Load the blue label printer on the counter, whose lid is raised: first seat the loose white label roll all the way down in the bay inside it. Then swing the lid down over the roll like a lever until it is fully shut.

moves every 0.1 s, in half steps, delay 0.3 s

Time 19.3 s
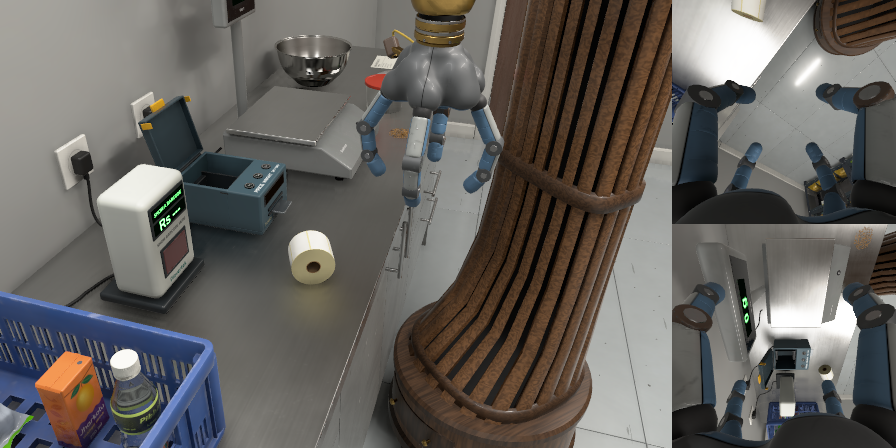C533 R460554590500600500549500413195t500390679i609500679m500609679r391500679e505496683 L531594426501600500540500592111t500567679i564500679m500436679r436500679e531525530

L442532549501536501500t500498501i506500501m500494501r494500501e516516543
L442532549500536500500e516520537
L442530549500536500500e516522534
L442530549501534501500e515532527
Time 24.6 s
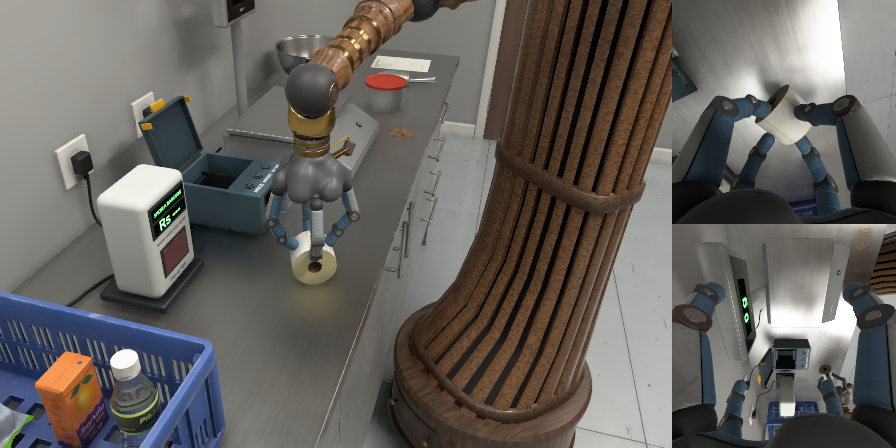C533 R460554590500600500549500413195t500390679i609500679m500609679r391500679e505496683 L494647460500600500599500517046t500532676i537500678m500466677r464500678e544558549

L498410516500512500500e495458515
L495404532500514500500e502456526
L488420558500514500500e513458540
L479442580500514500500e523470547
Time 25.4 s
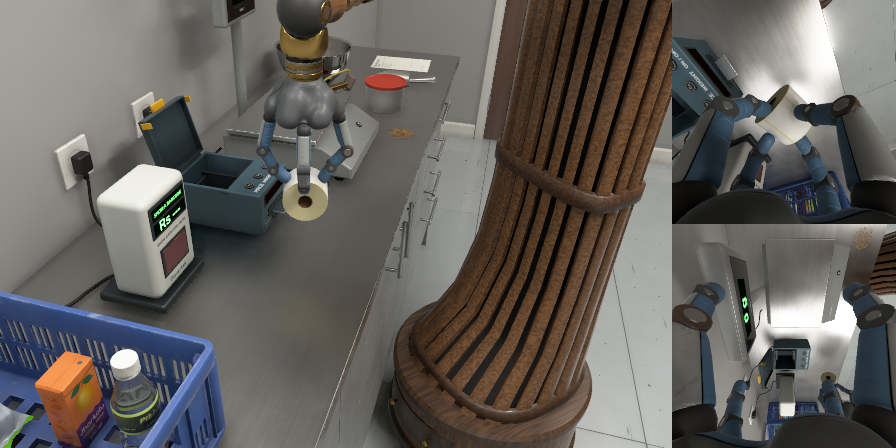C533 R460554590500600500549500413195t500390679i609500679m500609679r391500679e505496683 L488619477500600500600500500046t500532676i537500678m500466677r464500678e548543563

L424494571501514501500t500485493i469501483m500525488r531502484e495494494
L417496564500514500500e484494480
L413500559501516501500e476494468
L412500558501516501500e470496459
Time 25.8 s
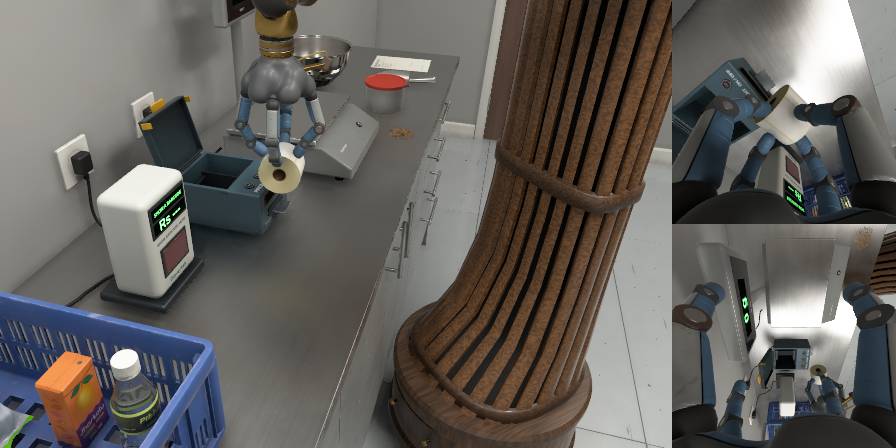C533 R460554590500600500549500413195t500390679i609500679m500609679r391500679e505496683 L473618496500600499599500489046t500532676i537500678m500466677r464500678e551541567

L415498552501514501500e470494454
L423498547503512503500e465492448
L442498535503510503500
L465498522
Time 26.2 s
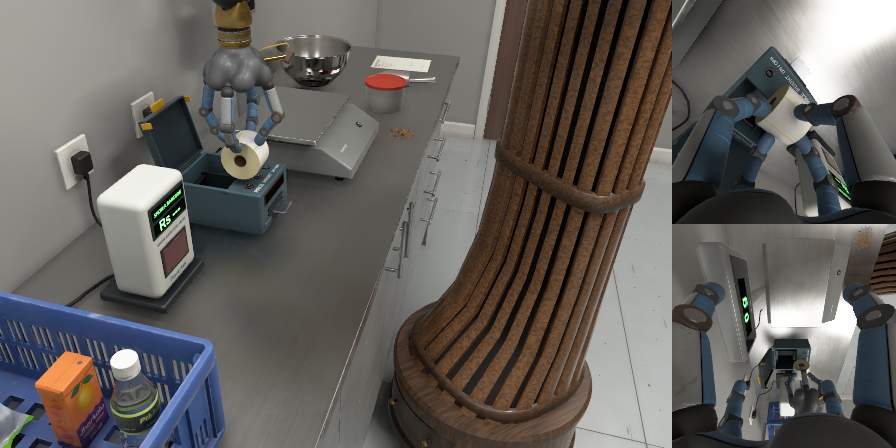C533 R460554590500600500549500413195t500390679i609500679m500609679r391500679e505496683 L453618509501600499597498478046t500532676i537500678m500467677r464500678e545540559

L486496508501502504500
L499496501
hold
hold
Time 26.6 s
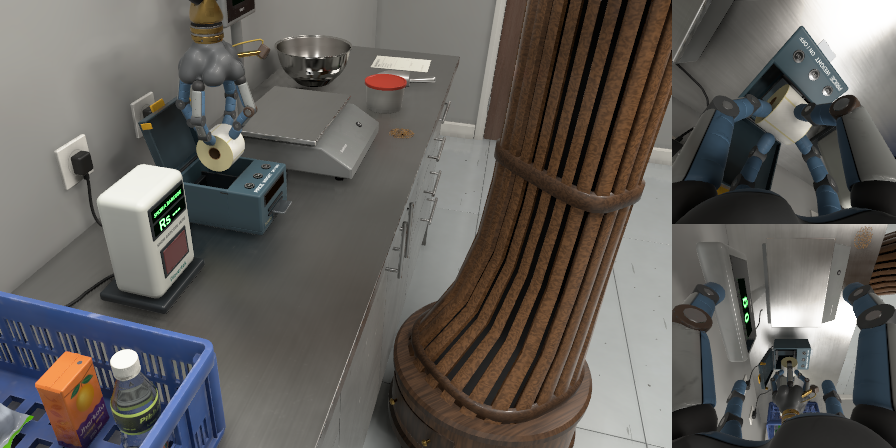C533 R459554590500600500549500413195t500390679i609500679m500609679r391500679e505496683 L444619515501600499596499473046t500532676i537500678m500467677r464500678e541539553

L494518500
L486538502500502500500i468502483m500524489r531502483
L487548501
L493548501
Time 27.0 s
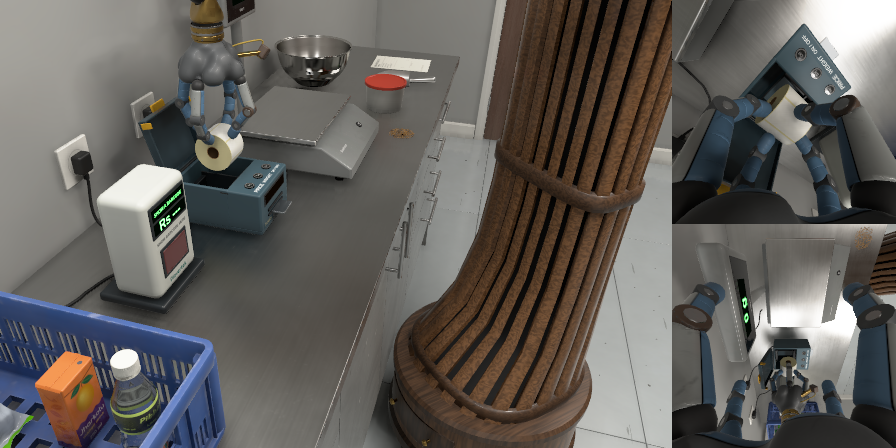C533 R460554590500600500549500413195t500390679i609500679m500609679r391500679e505496683 L443620515500600500596500473046t500532676i537500678m500467677r464500678e541540552

L500548500e494522476
L504548502e496522479
L504542502e495522477
L504540499e498522477
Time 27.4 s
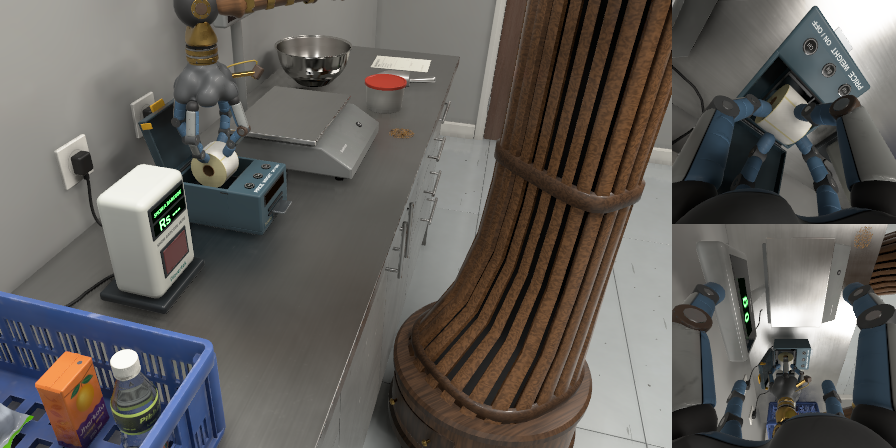C533 R459554590500600500549500413195t500390679i609500679m500609679r391500679e505496683 L440632516500600499596499472046t500532676i537500678m500467677r464500678e540546547

L503530497
L504518499
L504506499
hold
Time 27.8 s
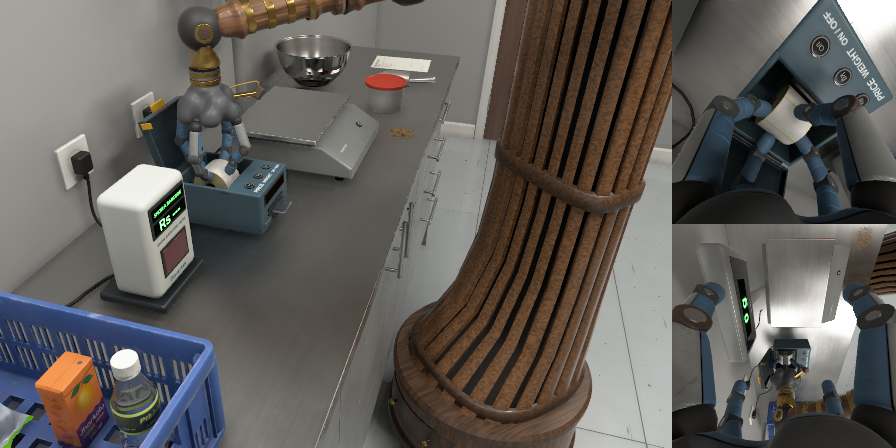C533 R460554590500600500549500413195t500390679i609500679m500609679r391500679e505496683 L440641516500600500596500472046t500532676i537500678m500467677r464500678e540550544

hold
hold
Lt500488495i475501488m499517492r525501488
L503500500t500496499i491500497m500506498r509500497
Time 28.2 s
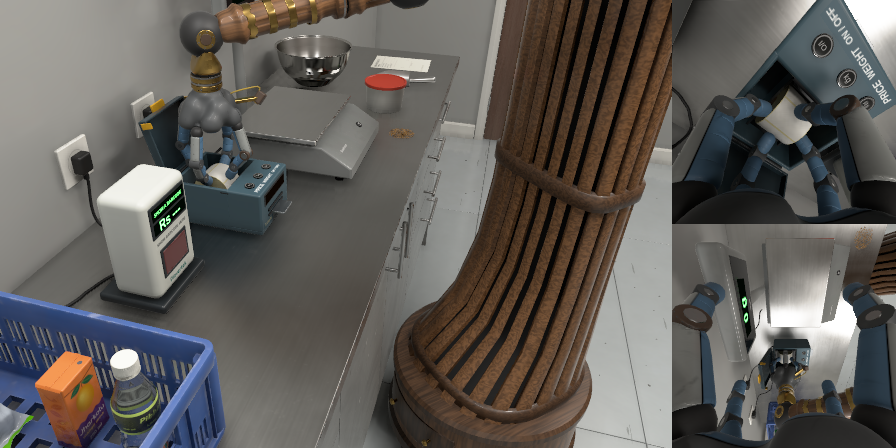C533 R460554590500600500549500413195t500390679i609500679m500609679r391500679e505496683 L440642516499600500596501472046t500533677i537501678m500467677r464500678e540551545

L503498500t500501500i501500500m500499500r499500500
L503496500t500500499i500500499r500500499
L503492500t500500499i500500499m500498500r500500499
L504482499i499500500m500498501
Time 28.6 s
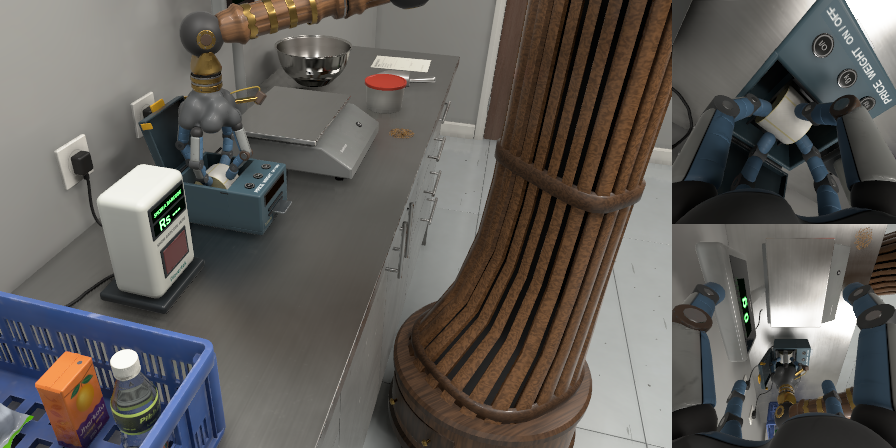C533 R460554590500600500549500413195t500390679i609500679m500609679r391500679e505496683 L440642516499600500596501472047t500534677i538501679m500468677r462501679e540551545

L511462498t500503501i502500500m500495501r498500500
L516442496500502500500t500504501i503500500m500495501
L514432498500510503500t500510501i509500500m500489501r492500500e504470521
L511430498498520504500t500516501i513499500m500484501r487500500e505466523
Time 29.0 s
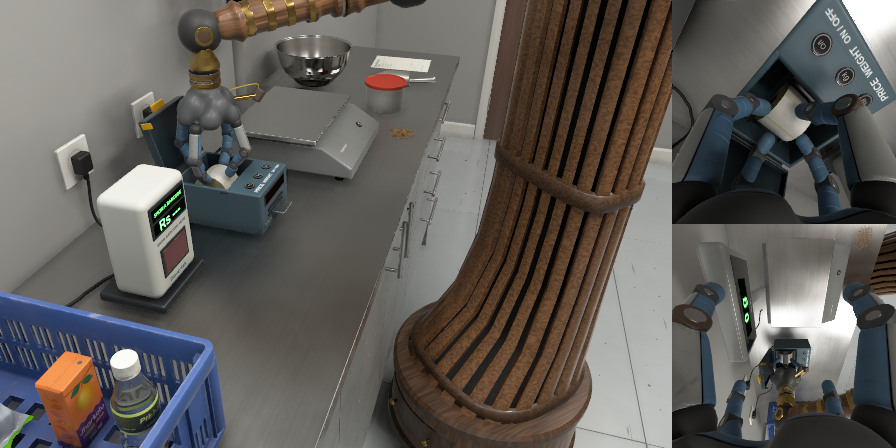C533 R459554590500600500549500413195t500390679i609500679m500609679r391500679e505496683 L441638516500600500596500472050t500535677i539501679m500466677r461500678e540549546

L510432496498528504500t500514501i512499500m500485501r487500500e504468519
L509436497500530506500t500509501
L509444497500528506500
L509450497498526504500m500498500
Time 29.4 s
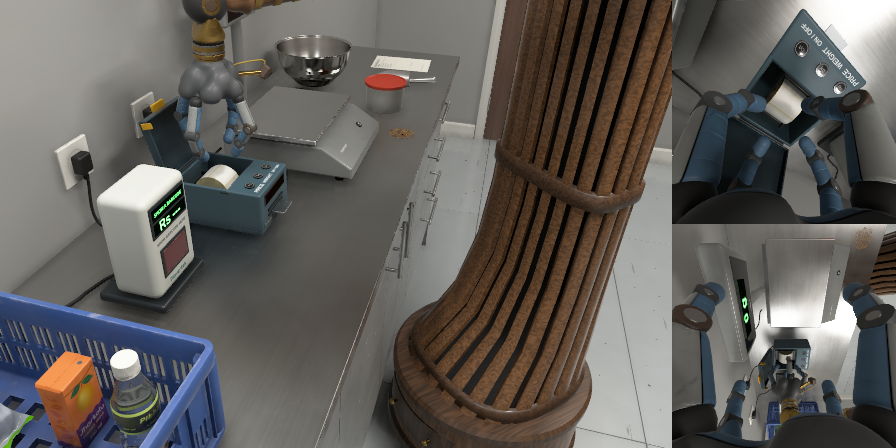C533 R460554590500600500549500413195t500390679i609500679m500609679r391500679e505496683 L443624515496600500591503459081t500551678i551500679m500450678r449500679e542542554

L507464496498518504500
L504476499500510503500
L503488500
L504494499500502500500
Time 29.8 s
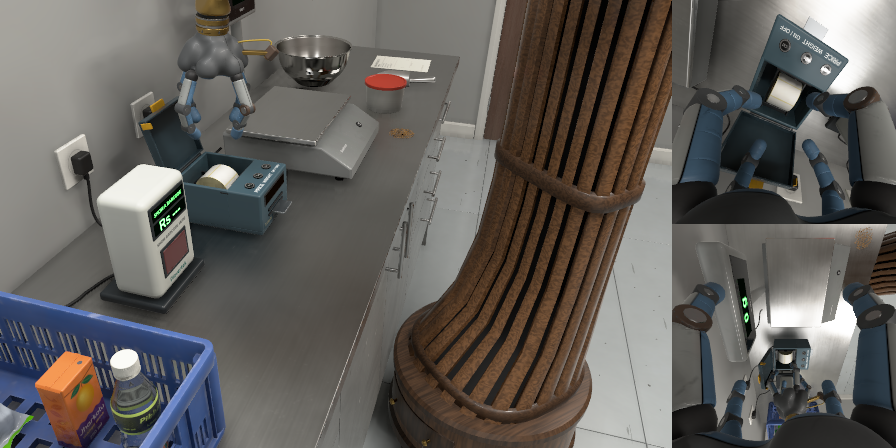C533 R460554590500600500549500413195t500390679i609500679m500609679r391500679e505496683 L443613515492600500582507443089t500554679i554500679m500446679r445500679e544538558

hold
hold
L497480500500508503500
L484462504498516504500e492478488
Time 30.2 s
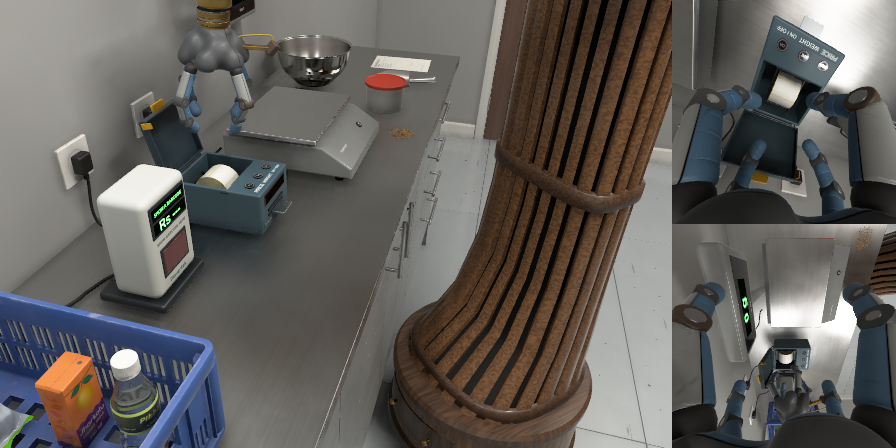C533 R460554590500600500549500413195t500390679i609500679m500609679r391500679e505496683 L444612515492600501580507440089t500554679i554500679m500446679r445500679e545538559

L459460511500524506500e476474465
L434472518500532506500e467484441
L419486521500534508500e459490424
L416496524501534510500e458494411
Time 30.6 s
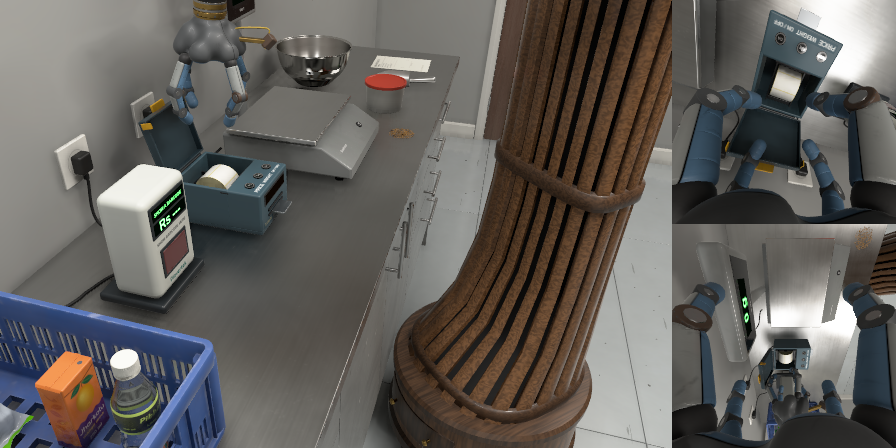C533 R460554590500600500549500413195t500390679i609500679m500609679r391500679e505496683 L438606516489599501572509432089t500554679i554500679m500446679r445500679e543534556

L429508520500530508500e461500405
L444518517500524508500
L474534510503514506500
L501550501
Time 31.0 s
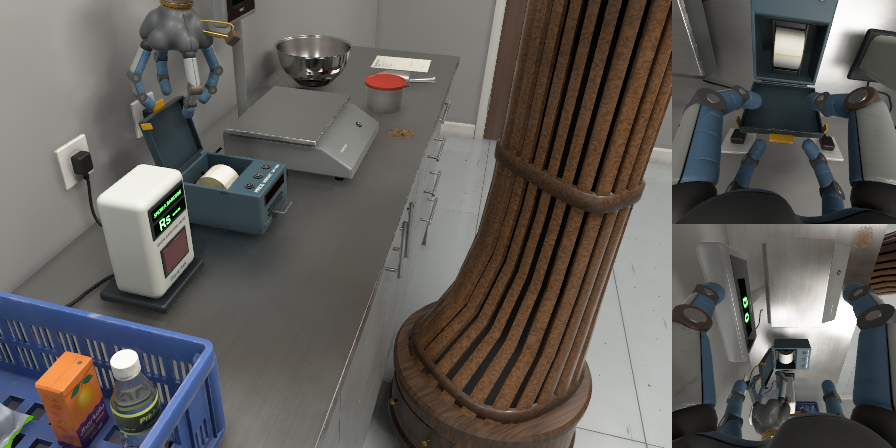C533 R459554590500600500549500413195t500390679i609500679m500609679r391500679e505496683 L420605521486599503553510416089t500554679i554500679m500446679r445500679e534532539

L521546496
L533528494
L543504490500500500500
L549486487497500497500e511496539
